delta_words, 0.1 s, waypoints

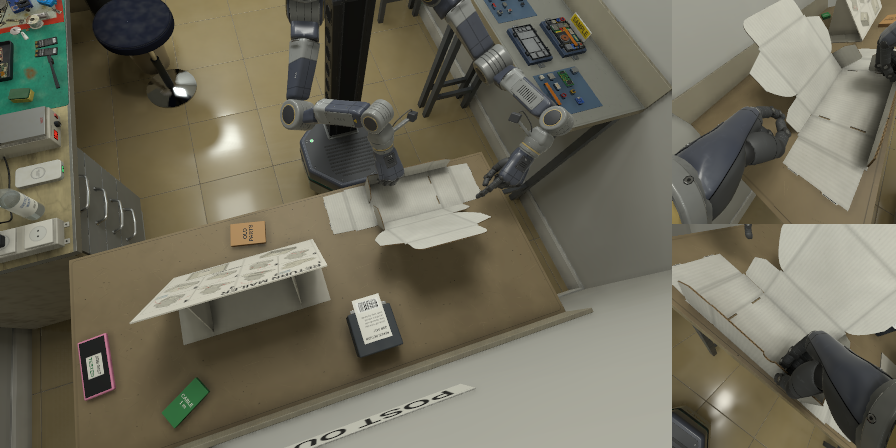R 201 933 518, 2 98 21, 46 18 -87, 0, tips 16 40 123, 20 52 124, 3 50 125, -13 46 121, -27 50 110. L 494 904 485, -33 94 8, 35 4 94, 0, tips 33 -78 94, 29 -110 121, 5 -41 64, -10 -37 58, -22 -38 54. Base. Camera 983, 3 94 35, 100 -3 0

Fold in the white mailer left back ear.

R left 1 down 8 away 1 tipaway 0t501533482i499482490m502491495r501497498l500500500 L right 2 down 23 near 16 tipaway 0t500500500i500500500m500500500r500500500l500500500 B501500500
